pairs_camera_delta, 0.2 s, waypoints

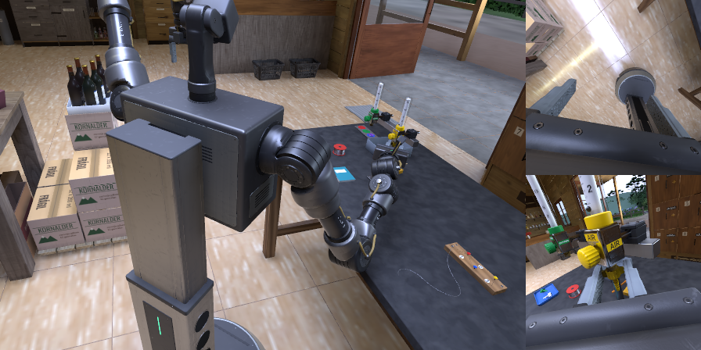R 491 -113 1305, 45 -46 77, 89 29 -35, 31. L -295 -434 1350, -6 84 54, 86 31 -39, 110. Base. Camera 820, 6 -84 -54

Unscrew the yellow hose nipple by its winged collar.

R: position x=-1 y=+0 z=+1 rotation rx=-0.7 ry=+9.5 rz=+5.6 grip=-30 | L: position x=+0 y=+0 z=-1 | base forward=+0 left=+0 turn_left=+0.0
